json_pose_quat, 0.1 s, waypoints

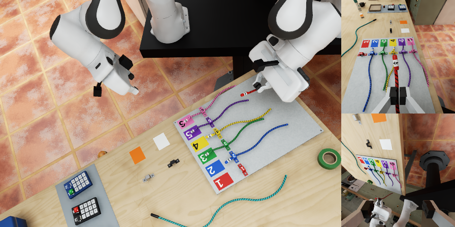R 517 -363 1019, 10 53 -84, -82 -44 -38, 80. L 495 31 966, 40 -67 -63, -85 -52 1, 5. Camera 1003 -4 1793, -43 -24 -87, -13 97 -21
{"right": {"position": [0.517, -0.363, 1.019], "rotation": [0.268, -0.844, 0.457, 0.083], "gripper": 0.080}, "left": {"position": [0.495, 0.031, 0.966], "rotation": [0.213, 0.788, -0.439, 0.375], "gripper": 0.005}}

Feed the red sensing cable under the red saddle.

{"right": {"position": [0.517, -0.362, 1.019]}, "left": {"position": [0.578, 0.083, 0.966], "rotation": [0.199, 0.802, -0.397, 0.399], "gripper": 0.000}}
